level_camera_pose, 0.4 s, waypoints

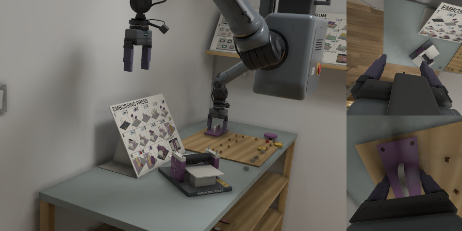R 290 578 2190, 0 100 0, 88 0 -47, 80. L -110 159 1351, 0 100 0, 47 0 88, 94. Base. Camera 1459, 2 23 97, 100 -8 0
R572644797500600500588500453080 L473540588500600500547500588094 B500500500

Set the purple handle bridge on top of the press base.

R572639796501600500588499452069 B501499500
